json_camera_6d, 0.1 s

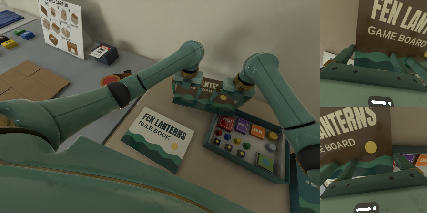R 292 -21 571, -9 51 86, 96 28 -7, 104. L 123 -65 597, 8 55 83, 96 18 -21, 104. Base. Camera 565, 0 -53 -85
{"right": {"position": [0.292, -0.021, 0.571], "rotation": [0.279, -0.812, 0.512, 0.956, 0.283, -0.071], "gripper": 0.104}, "left": {"position": [0.123, -0.065, 0.597], "rotation": [0.268, -0.817, 0.511, 0.960, 0.185, -0.209], "gripper": 0.104}, "base": [0.000, 0.000, 0.000]}

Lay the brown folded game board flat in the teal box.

{"right": {"position": [0.294, -0.016, 0.566], "rotation": [0.236, -0.821, 0.519, 0.964, 0.266, -0.018], "gripper": 0.100}, "left": {"position": [0.140, -0.050, 0.585], "rotation": [0.235, -0.819, 0.523, 0.966, 0.135, -0.223], "gripper": 0.100}, "base": [0.000, 0.000, 0.000]}
